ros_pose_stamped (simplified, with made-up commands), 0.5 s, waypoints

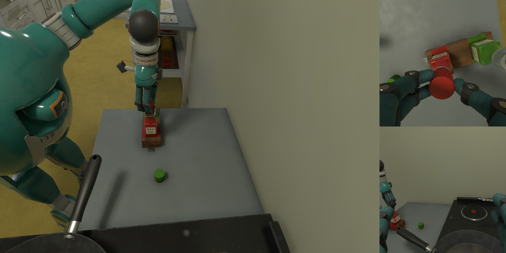R 353 -412 350, 77 64 -7, 64 -77 -6, 126, tips 0 -75 146, 12 74 147, -12 74 147. L 440 99 170, 0 0 -100, -2 100 0, 23, tips 0 21 145, 12 -19 146, -12 -19 146. Base. Camera 654 -358 594, -12 69 -72, 96 26 9
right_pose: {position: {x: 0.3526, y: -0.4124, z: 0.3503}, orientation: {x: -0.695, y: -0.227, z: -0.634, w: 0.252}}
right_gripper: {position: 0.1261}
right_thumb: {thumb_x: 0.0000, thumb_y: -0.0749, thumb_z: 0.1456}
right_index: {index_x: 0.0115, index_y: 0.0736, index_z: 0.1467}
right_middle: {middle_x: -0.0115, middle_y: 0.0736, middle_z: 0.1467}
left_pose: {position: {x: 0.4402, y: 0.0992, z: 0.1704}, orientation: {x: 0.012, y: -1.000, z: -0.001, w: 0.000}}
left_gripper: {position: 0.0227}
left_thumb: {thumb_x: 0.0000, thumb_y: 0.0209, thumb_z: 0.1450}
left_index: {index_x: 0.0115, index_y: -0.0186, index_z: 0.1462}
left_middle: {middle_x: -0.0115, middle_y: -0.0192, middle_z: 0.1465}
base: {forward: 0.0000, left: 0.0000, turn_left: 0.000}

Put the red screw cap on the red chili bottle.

right_pose: {position: {x: 0.3527, y: -0.4125, z: 0.3503}, orientation: {x: -0.695, y: -0.227, z: -0.634, w: 0.252}}
left_pose: {position: {x: 0.4405, y: 0.0993, z: 0.1679}, orientation: {x: -0.382, y: -0.924, z: -0.001, w: -0.001}}
left_gripper: {position: 0.0081}
left_thumb: {thumb_x: 0.0000, thumb_y: 0.0075, thumb_z: 0.1404}
left_index: {index_x: 0.0115, index_y: -0.0076, index_z: 0.1429}
left_middle: {middle_x: -0.0115, middle_y: -0.0090, middle_z: 0.1433}
